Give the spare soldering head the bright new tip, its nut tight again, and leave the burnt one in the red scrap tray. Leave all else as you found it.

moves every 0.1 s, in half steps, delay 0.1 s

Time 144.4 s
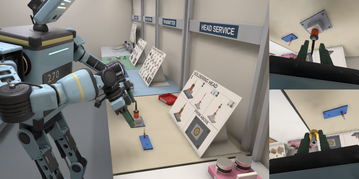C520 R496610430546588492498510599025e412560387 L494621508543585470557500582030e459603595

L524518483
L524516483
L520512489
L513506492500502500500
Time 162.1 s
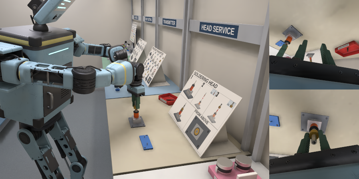C520 R500626503499600500451499587025e447564449 L494614553530589466565507575039e445570642

R500514502
R500508500
hold
hold
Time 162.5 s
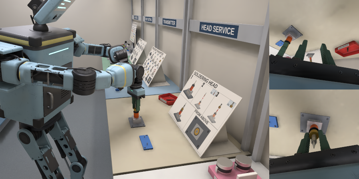C520 R500629503499600500451500587025e447566449 L494614553530589466565507575039e445570642

R500502500500546500500
R500502500500594500500
R500502500500612500500e498516500
R500502500500612500500
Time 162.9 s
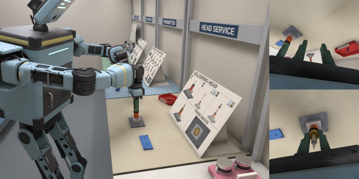C520 R500629503499600500493500600025e447566449 L494614553530589466565507575039e445570642

R500502502500612500500
R500500502500614500500
R500500502500612500500
R500500502500612500500
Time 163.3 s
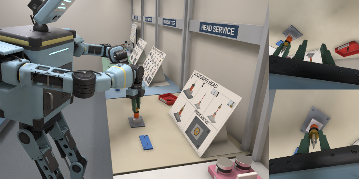C520 R500629502499600500569500572025e446569449 L494614553530589466565507575039e445570642

R500500502500612500500
R500500502500612500500
R500500502498612500500
R500500502498612500500e495514507
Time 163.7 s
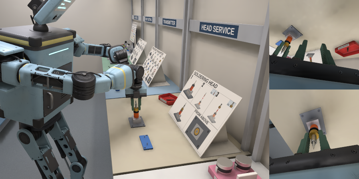C520 R500629502499600501600501497025e446570449 L494614553530589466565507575039e445570642

R500500502500612500500
R502500502500612500500
R502500502500612500500
R502500502500612500500
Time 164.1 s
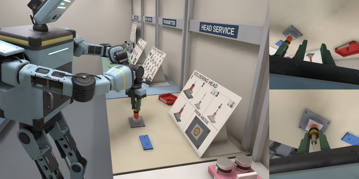C520 R500629502499600500565501424025e445573450 L494614553530589466565507575039e445570642

R502500502500614500500
R502500502500614498500
R502500502500612498500
R502498502500612500500e495520507
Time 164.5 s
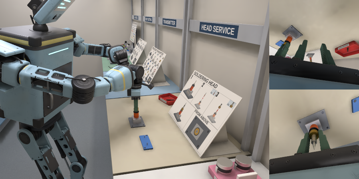C520 R500629503499600500487500401025e444575451 L494614553530589466565507575039e445570642

R502498500500612500500
R502498500500612500500
R502498500500612500500
R502498502500612500500
